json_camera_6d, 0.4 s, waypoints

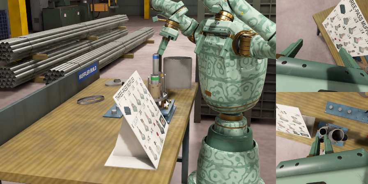R 106 -190 1652, -39 91 16, -24 -26 94, 13. L 262 -145 1272, -40 91 -8, -62 -21 76, 110. Base. Camera 602, -1 -96 -28
{"right": {"position": [0.106, -0.190, 1.652], "rotation": [-0.891, -0.325, -0.318, -0.237, -0.263, 0.935], "gripper": 0.013}, "left": {"position": [0.262, -0.145, 1.272], "rotation": [-0.677, -0.349, -0.648, -0.619, -0.207, 0.758], "gripper": 0.110}, "base": [0.000, 0.000, 0.000]}

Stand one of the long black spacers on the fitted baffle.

{"right": {"position": [0.118, -0.178, 1.658], "rotation": [-0.903, -0.339, -0.265, -0.177, -0.268, 0.947], "gripper": 0.009}, "left": {"position": [0.262, -0.145, 1.272], "rotation": [-0.677, -0.350, -0.648, -0.618, -0.207, 0.758], "gripper": 0.110}, "base": [0.000, 0.000, 0.000]}
